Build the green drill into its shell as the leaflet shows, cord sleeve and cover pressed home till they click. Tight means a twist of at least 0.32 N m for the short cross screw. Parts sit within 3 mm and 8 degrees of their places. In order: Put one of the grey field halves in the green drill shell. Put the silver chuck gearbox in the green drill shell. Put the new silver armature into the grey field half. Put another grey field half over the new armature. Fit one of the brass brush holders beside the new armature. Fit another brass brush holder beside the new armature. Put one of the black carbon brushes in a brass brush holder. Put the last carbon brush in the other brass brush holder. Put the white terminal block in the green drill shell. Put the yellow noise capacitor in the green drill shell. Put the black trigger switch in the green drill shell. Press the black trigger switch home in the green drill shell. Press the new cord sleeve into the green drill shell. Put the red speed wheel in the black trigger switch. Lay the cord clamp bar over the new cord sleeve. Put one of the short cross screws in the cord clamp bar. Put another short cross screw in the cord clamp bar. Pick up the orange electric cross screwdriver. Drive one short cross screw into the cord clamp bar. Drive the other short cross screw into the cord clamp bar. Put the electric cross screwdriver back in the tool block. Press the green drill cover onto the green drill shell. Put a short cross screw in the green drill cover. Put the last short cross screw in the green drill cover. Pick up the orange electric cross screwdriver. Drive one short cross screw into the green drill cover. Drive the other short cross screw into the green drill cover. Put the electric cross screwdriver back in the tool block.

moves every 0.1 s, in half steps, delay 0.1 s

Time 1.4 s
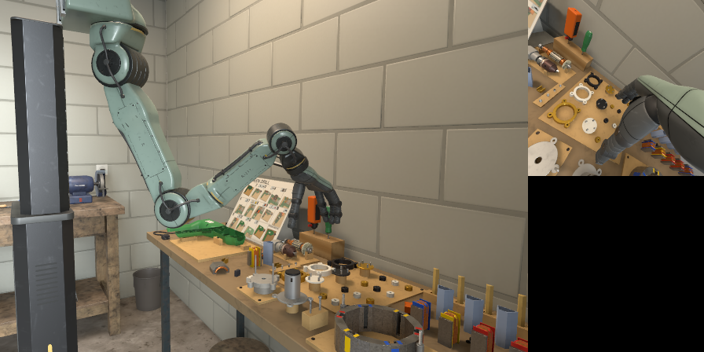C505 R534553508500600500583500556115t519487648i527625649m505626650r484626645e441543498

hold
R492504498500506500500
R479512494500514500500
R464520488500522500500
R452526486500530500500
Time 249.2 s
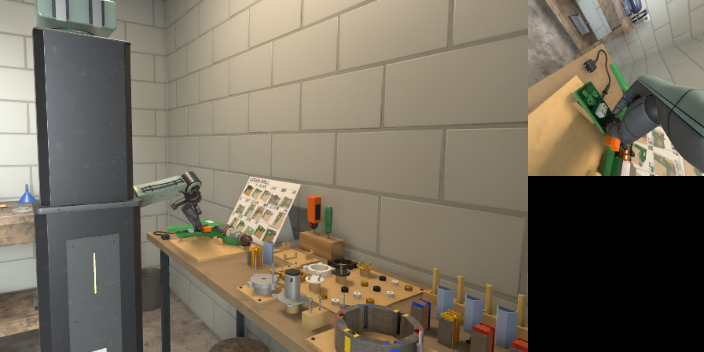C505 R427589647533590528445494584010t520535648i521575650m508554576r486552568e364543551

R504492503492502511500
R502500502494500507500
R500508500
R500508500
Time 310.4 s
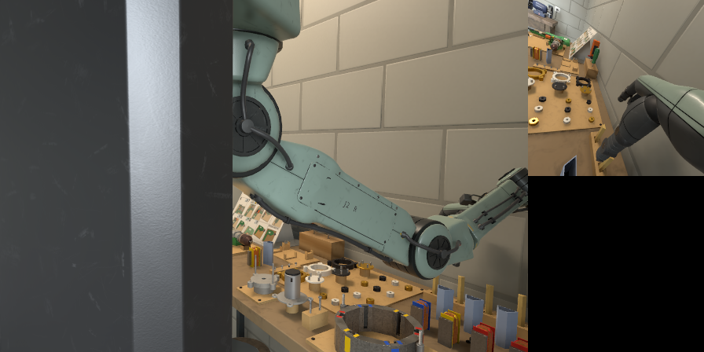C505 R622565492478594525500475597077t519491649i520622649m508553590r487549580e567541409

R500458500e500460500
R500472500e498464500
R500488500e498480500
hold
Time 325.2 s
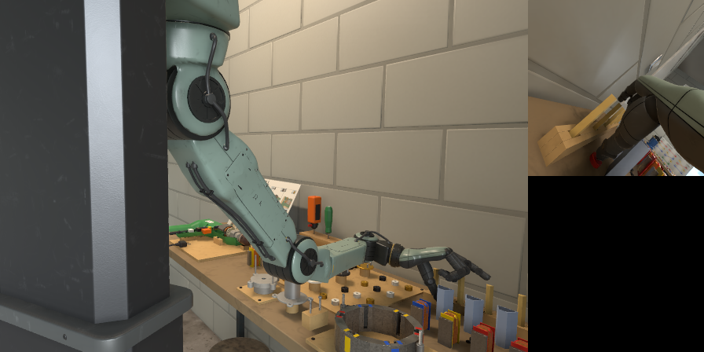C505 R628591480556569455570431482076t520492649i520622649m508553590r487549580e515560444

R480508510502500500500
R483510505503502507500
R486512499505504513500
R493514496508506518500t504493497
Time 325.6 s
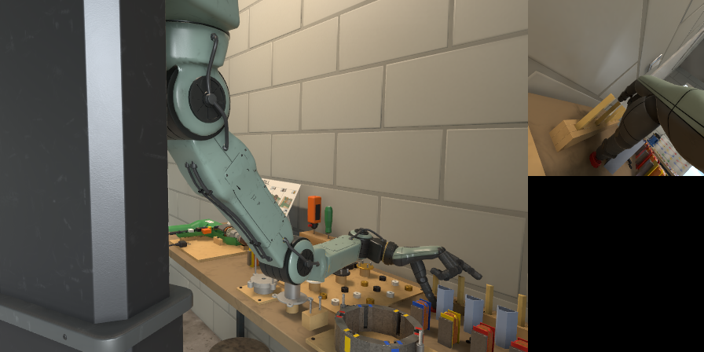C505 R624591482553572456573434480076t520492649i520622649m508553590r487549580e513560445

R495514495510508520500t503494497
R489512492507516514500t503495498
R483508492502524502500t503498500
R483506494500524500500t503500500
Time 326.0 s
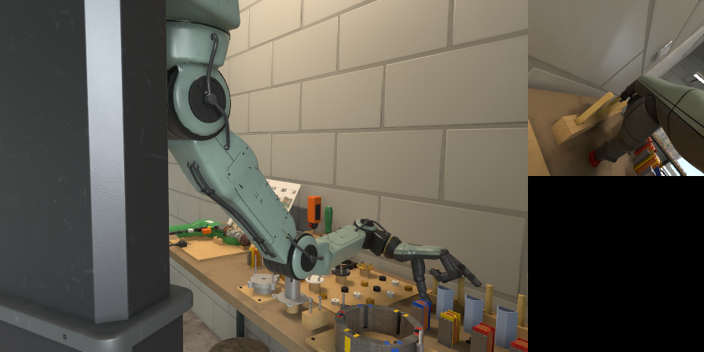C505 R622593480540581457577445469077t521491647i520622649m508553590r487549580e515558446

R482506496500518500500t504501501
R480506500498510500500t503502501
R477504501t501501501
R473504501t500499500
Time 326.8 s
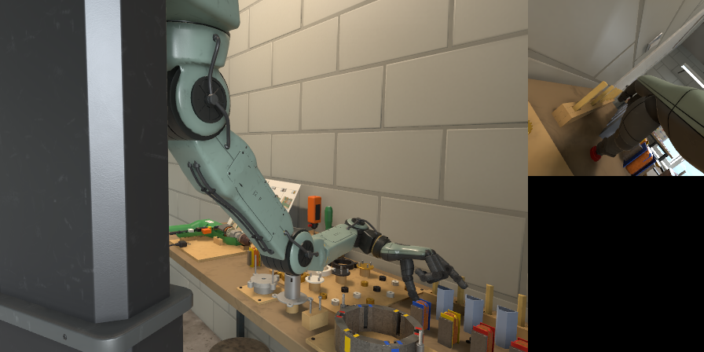C505 R613593480536580452573444461070t522498649i520622649m508553590r487549580e513557449

Rt499498500
Rt499498500
hold
R500500500
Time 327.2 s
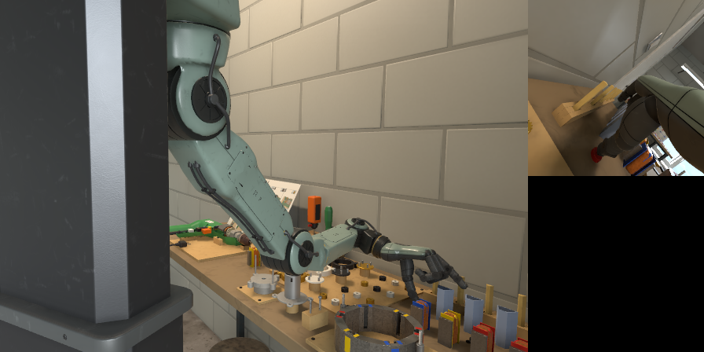C505 R613594480536580452573444461071t520497649i520622649m508553590r487549580e513557449

R500490500
R500474500
R500450500t500496500
R500432500t499495500
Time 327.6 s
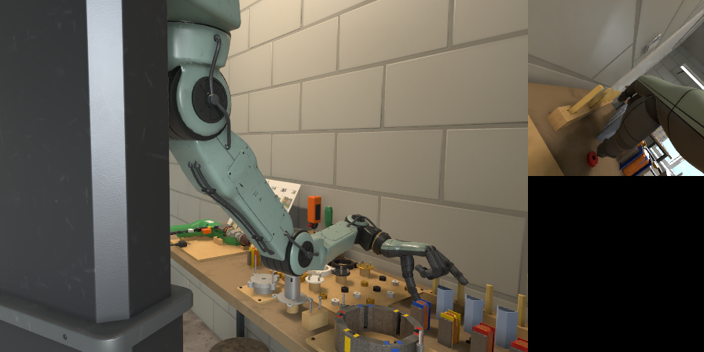C505 R613590480536580452573444461072t520495649i520622649m508553590r487549580e513557449

R500440500
R500460500
R500480500
hold
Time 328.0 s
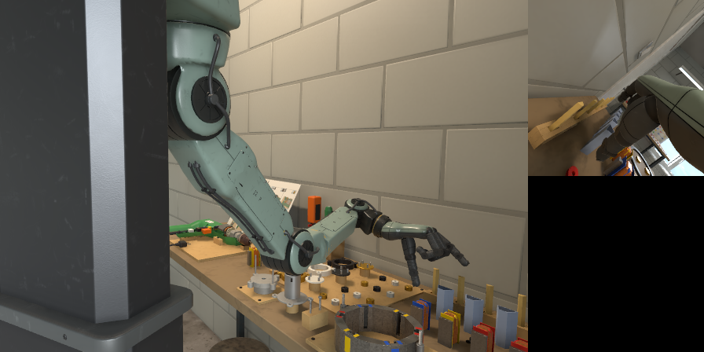C505 R613578480536580452573444461077t519491649i520622649m508553590r487549580e513557450

hold
hold
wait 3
R499498484502498502500t500503500i500494501
R497494465504498503500t500507500i500491501
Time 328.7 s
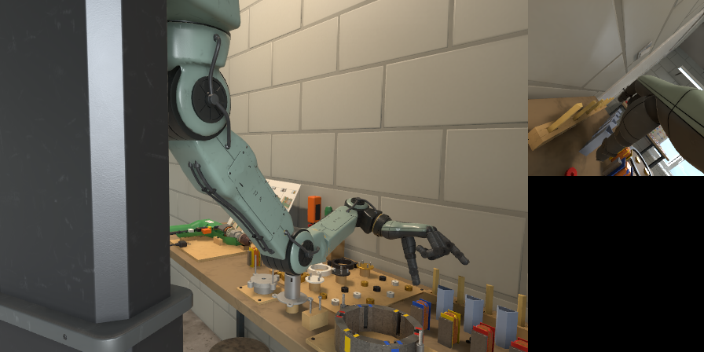C505 R613578480536580452574444462077t519491649i520621649m508553590r487549580e514557450

R496492440507498508500t500509500i500489500
R496490422508496510500t500510500i500490500
R494488409510494510500t500510500i500490500
R492488400510494512500t500510499i500490494
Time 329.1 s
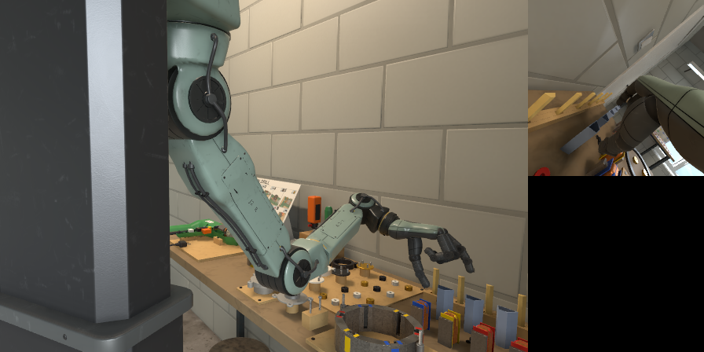C505 R612576466532585458578451461059t520502649i520607650m508553590r487549580e511564440

R491486394509494514500t500510495i500489489
R494486392509494514500t500510488i501490484
R494486392507494514500t501510483i502491486
R494488392507494514500i502491491
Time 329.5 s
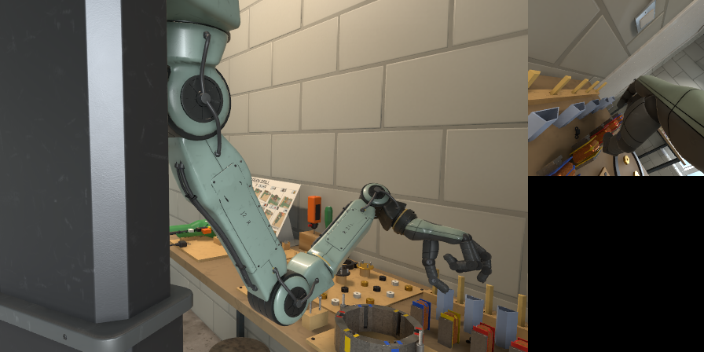C505 R610574443525591466585463462036t520517641i521592636m508553590r487549580e508572426

R492490392507494514500t502507491i502492497
R492492392505494513500t501506496i500497499
R493492394506496511500t501504498i500497500
R493494394506496511500
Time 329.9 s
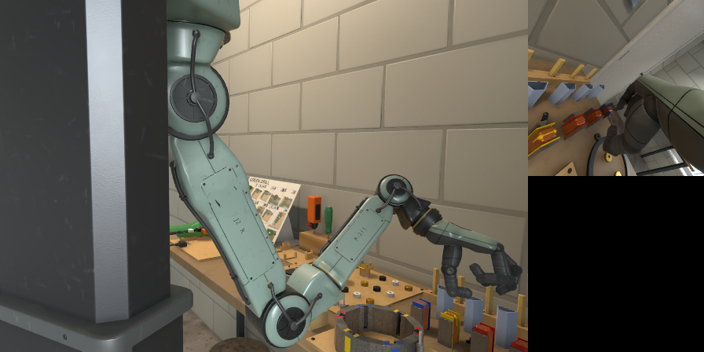C505 R608572419517595473590474465024t522525629i523584630m508553590r487549580e507576414

R493496394506496511500t500501500
R492498392504496511500t500504500
R491500394504496509500t500503499i500497499m500500499
R493502394504496509500t501509498i502490497m500500497r500500497
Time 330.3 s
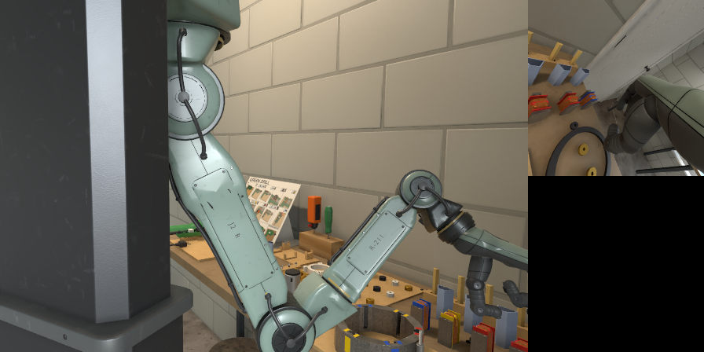C505 R606571395509597477593483467020t522528629i523582630m508553590r487549580e508577403

R493504394502498509500t500502500i500501500m499500500r500499500
R491504394503498507500m500500501r500500501
R491506394501498506500i499506502
R491508394501498506500
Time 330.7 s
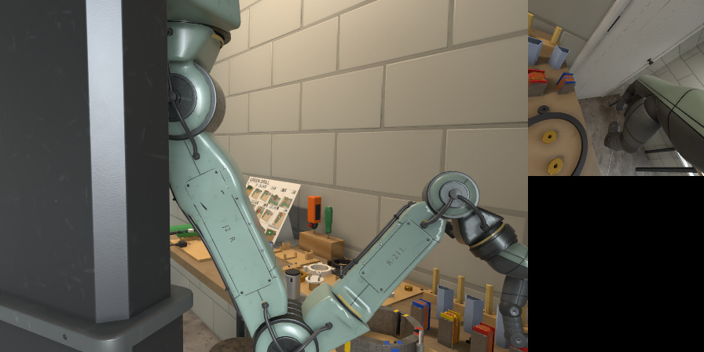C505 R604572372504598481595490469017t522531628i523581630m508553589r487548580e509577393

R491510394501498504500
R491510394501498504500
R491512396
R493514396500500502500
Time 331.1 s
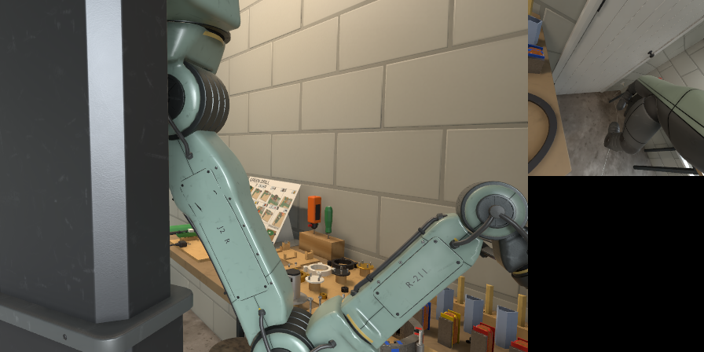C505 R603574348500598482596495471018t522531628i523582630m508553589r487549580e510576383

R491516396500498502500
R491514396502498502500
R491514396
R492514400500500502500
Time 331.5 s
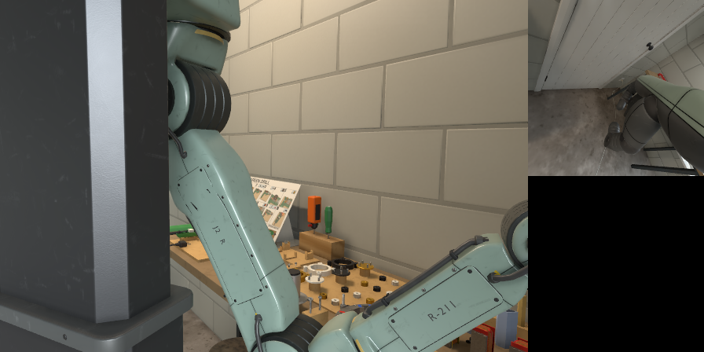C505 R601578325498599483596497472018t522531628i523582630m508553589r487549580e511574373

R492510419
R495506446500500502500
R498504471
R500500490498500500500
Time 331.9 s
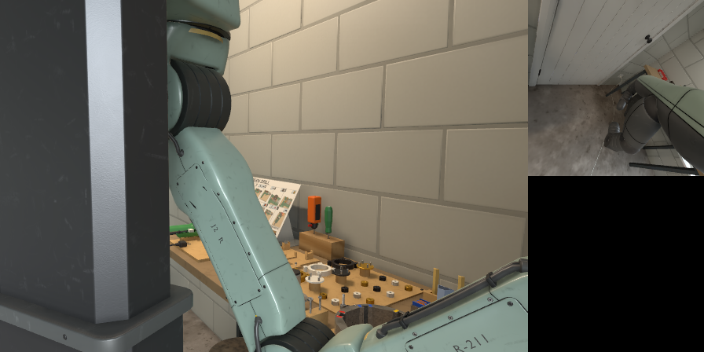C505 R599580309497599484596499472018t522531628i523582630m508553589r487549580e512570364

R500500500
hold
hold
hold
hold
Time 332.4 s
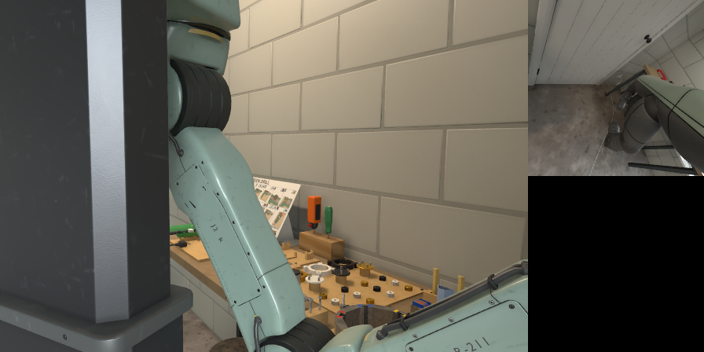C505 R599580308497599483596498472018t522531628i523582630m508553589r487549580e512570364

R498498502
hold
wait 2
B500500501
B500500506
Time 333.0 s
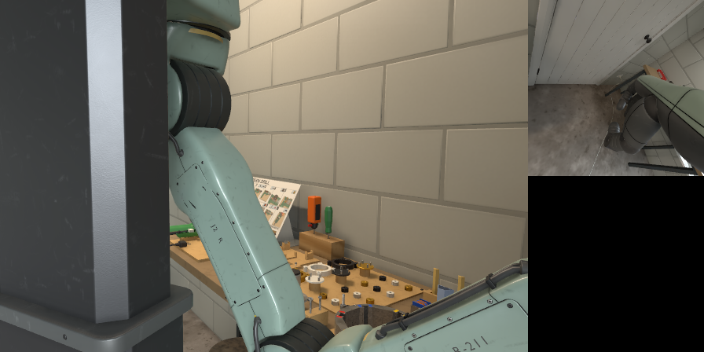C505 R599580308497599483596498472018t522531628i523582630m508553589r487549580e512570364

B500500513
B500500521
R500500502 B500500527
B500500533
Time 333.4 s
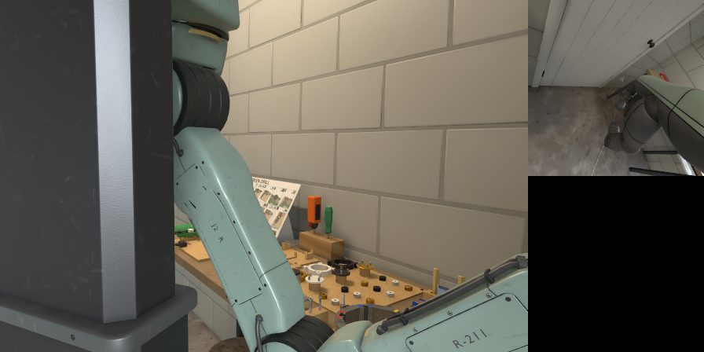C505 R602580315498599483597498477018t522531628i523582630m508553589r487549580e512570366

B500500538
R500500502 B500500543
B500500548
B500500553
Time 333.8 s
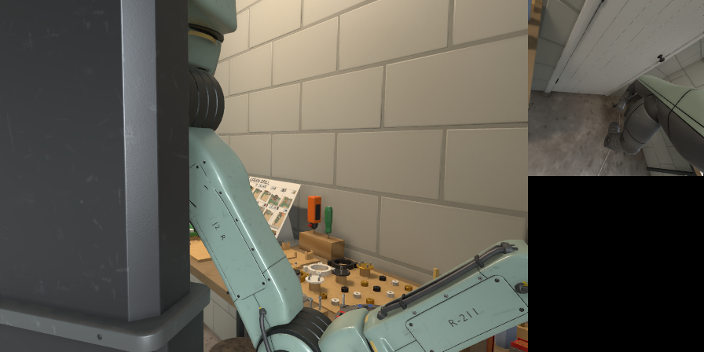C505 R609580333500599483599498489018t522531628i523582630m508553589r487549580e513571372

B500500557
B500500560
B500500563
R502500502 B500500565
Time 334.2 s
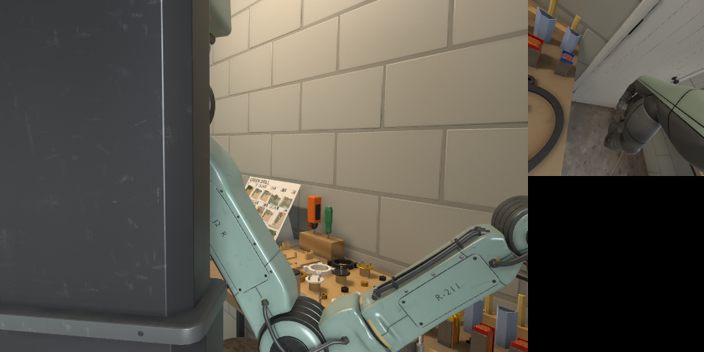C505 R614580361503599483600498507018t522531628i523582630m508553589r487549580e513571381

B500500566
B500500567
B500500568
B500500567
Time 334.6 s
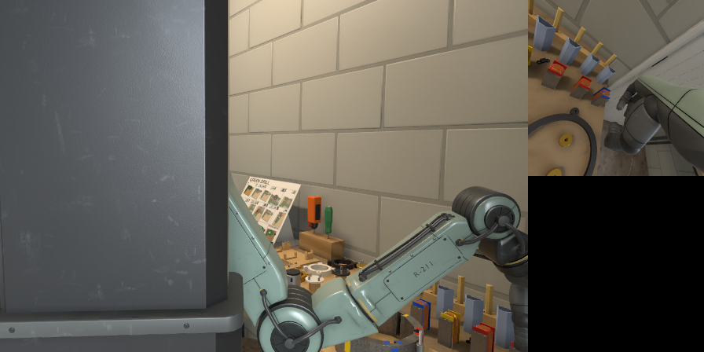C505 R614580393506599484596498527018t522531628i523582630m508553589r487549580e511571392

B500500566
B500500564
B500500562
B500500559
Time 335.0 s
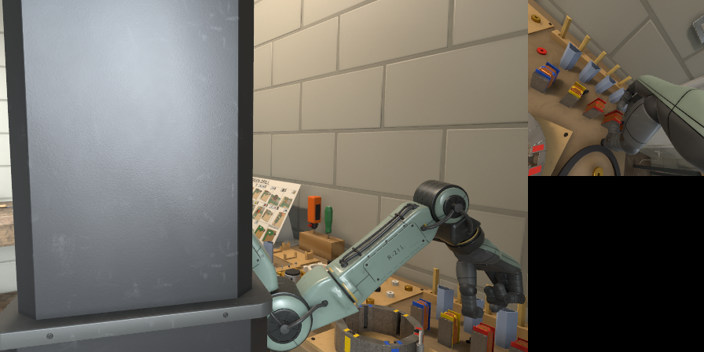C505 R608580424509598486589498546018t522531628i523582630m508553589r487549580e507571402

B500500555
R500498498 B500500551
B500500546
B500500541
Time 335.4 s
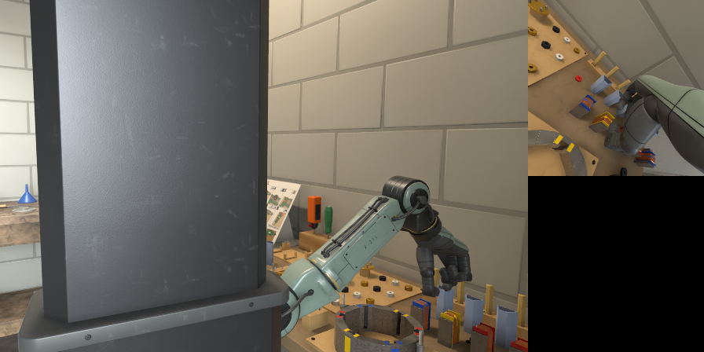C505 R598580448512598487580498560018t522531628i523582630m508553589r487549580e502570410

B500500536
R500500498 B500500530
B500500524
B500500518
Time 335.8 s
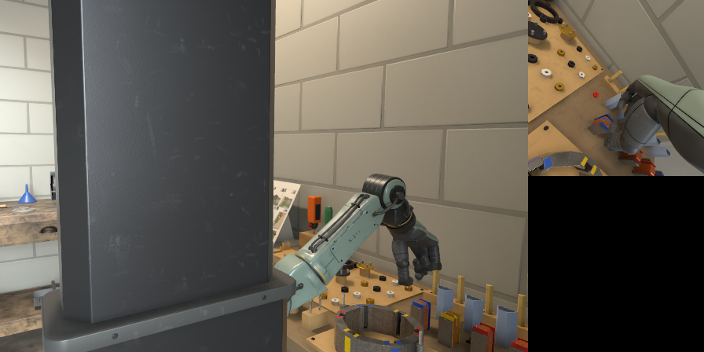C505 R590580461513598489573498568018t522531628i523582630m508553589r487549580e498570414

R500500498 B500500511
B500500505
B505500501
B515500500
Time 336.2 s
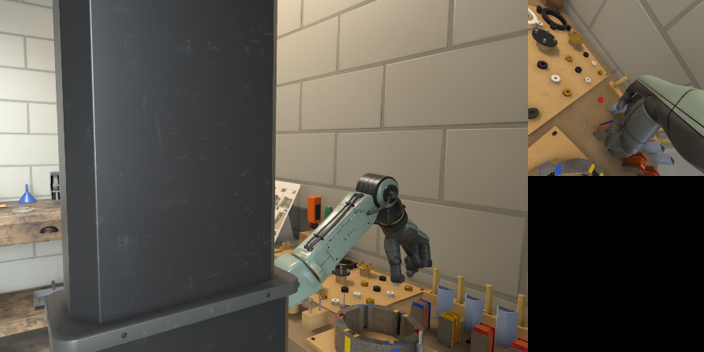C505 R587580465513599489571498571018t522531628i523582630m508553589r487549580e497570416

B526500499
B536500499
B544500499
B551500500
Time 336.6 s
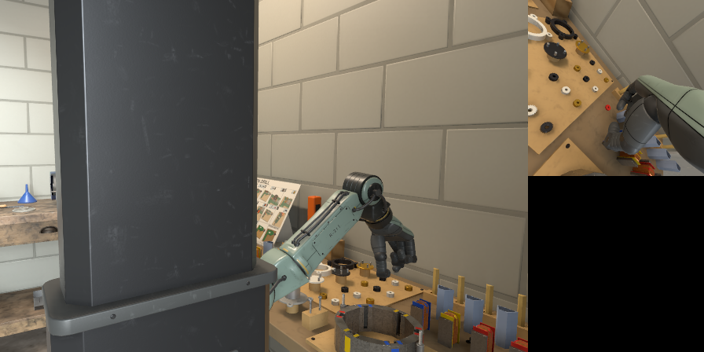C505 R580580475513599489571498571018t522531628i523582630m508553589r487549580e491570424

B555500500
B557500500
B556500500
B553500500
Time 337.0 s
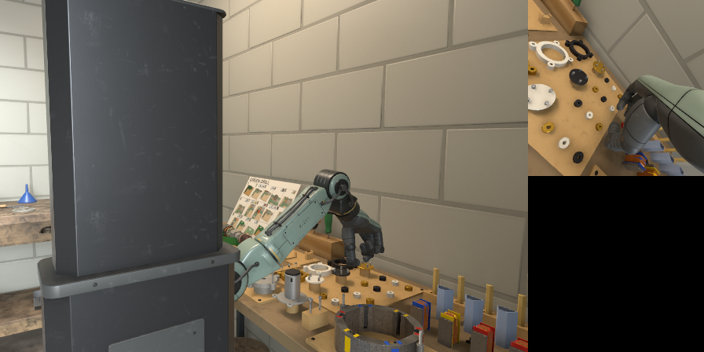C505 R566580496513599489571498570018t522531628i523582630m508553589r487549580e477570444

B548500500
B540500500
B531500500
B521500500
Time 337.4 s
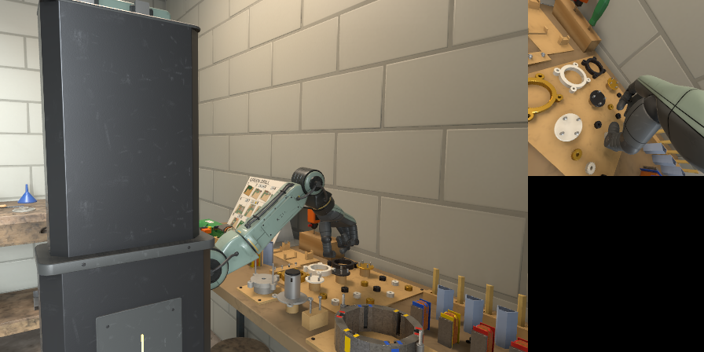C505 R554580512514598489571498570018t522531628i523582630m508553589r487549580e465570462

B511500500
hold
hold
hold
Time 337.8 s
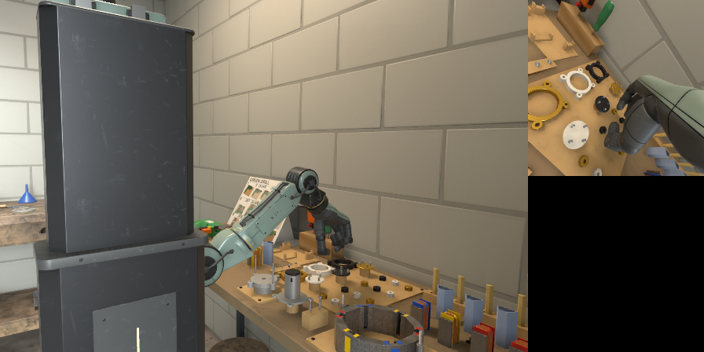C505 R552580516513598489571498570018t522531628i523582630m508553589r487549580e462570466

hold
hold
hold
hold
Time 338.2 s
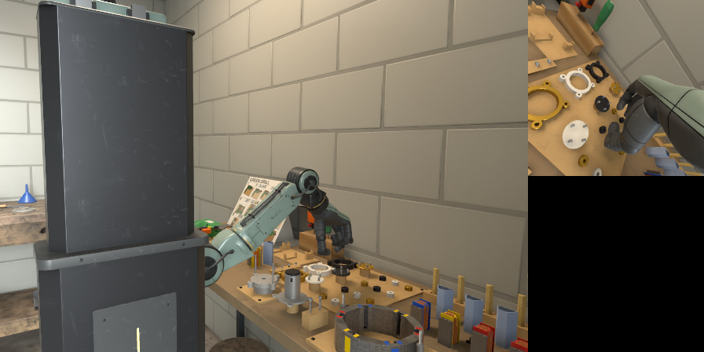C505 R552580516513599489571498570018t522531628i523582630m508553589r487549580e462570466

R512502492
R526506483
R549510469
R568514457
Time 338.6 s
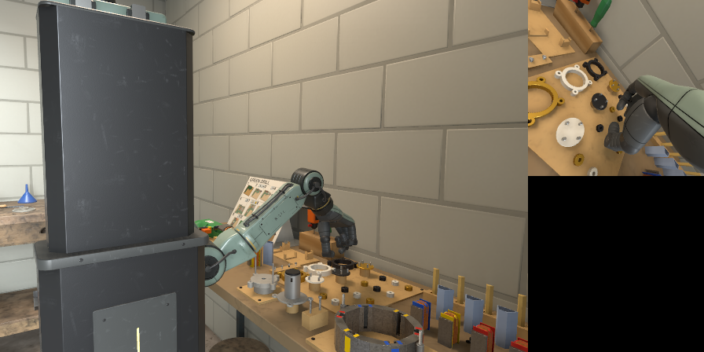C505 R556581513513599489571498571018t522531628i523582630m508553589r487549580e463570466

R578518451500502500500
R582516450
R582516448
R582518448
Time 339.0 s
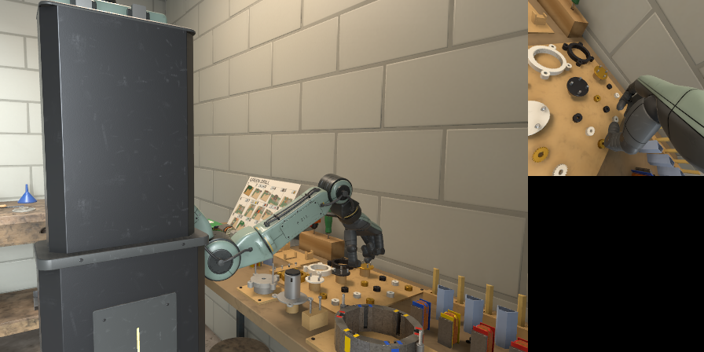C505 R574585502512599489571499570018t522531628i523582630m508553589r487549580e472565462

R584518448
R584516448
R580516449500502498500
R573514454
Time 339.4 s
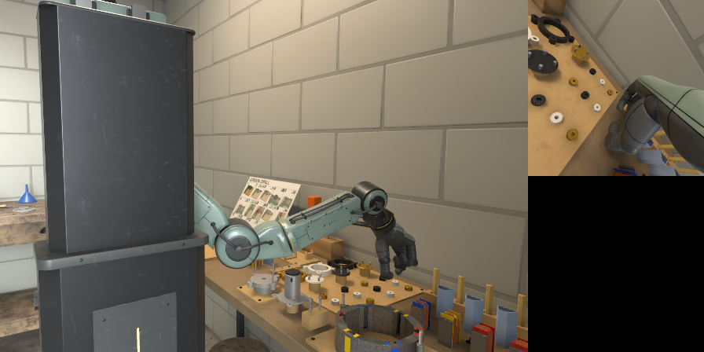C505 R593589491512599489572499570018t522531628i523582631m508553589r487549580e484556458

R554510466
R535506479
hold
R504500499
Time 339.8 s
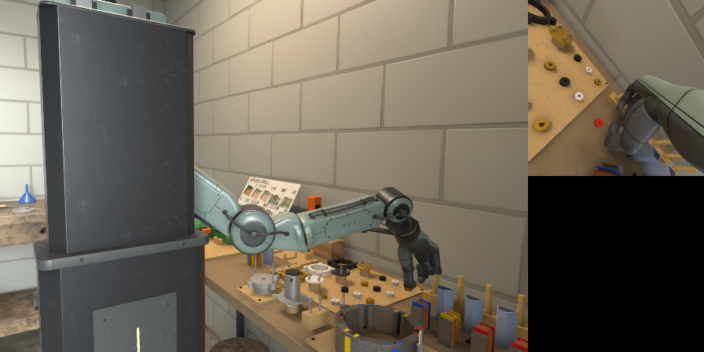C505 R603591484512599489572499569018t522531628i523582631m508553589r487549580e493547455

hold
hold
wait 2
R498498500
hold
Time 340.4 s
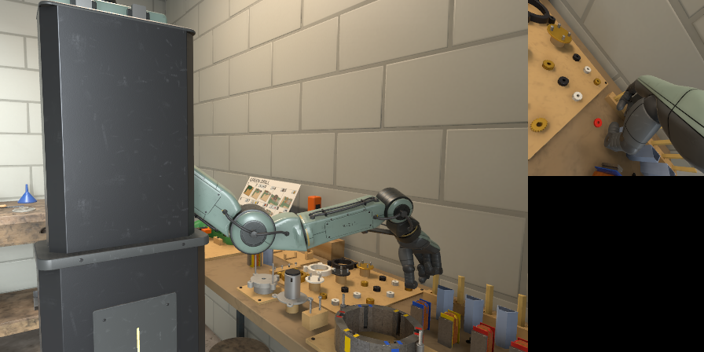C505 R603591484513599489572498569018t522531628i523582631m508553589r487549580e493546455

hold
hold
R500514500
R500530500
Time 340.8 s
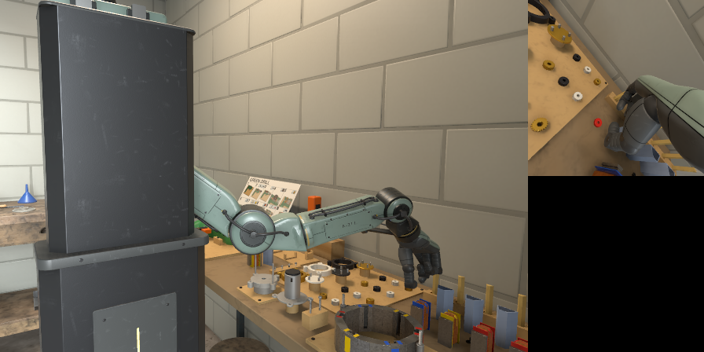C505 R603591484513599489572498569018t522531628i523582631m508553589r487549580e493547454

R500550500
R502562500
R500556500
R500542500498500498500
